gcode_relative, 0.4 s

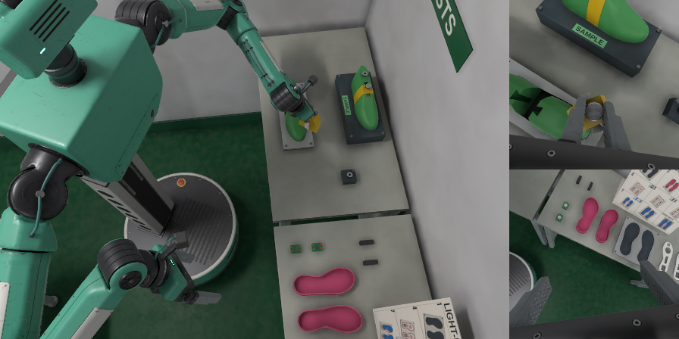R 442 -275 1327, 49 19 -85, 79 -50 34, 110. L 508 413 989, 37 41 -83, 74 -67 0, 21. Base. Camera 635 -333 2203, -18 35 -92, 93 35 -5

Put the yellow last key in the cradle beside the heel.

T2 G91 G1 X-32.7 Y30.6 Z10.9 A0.1 B-0.3 C15.1 S0.0
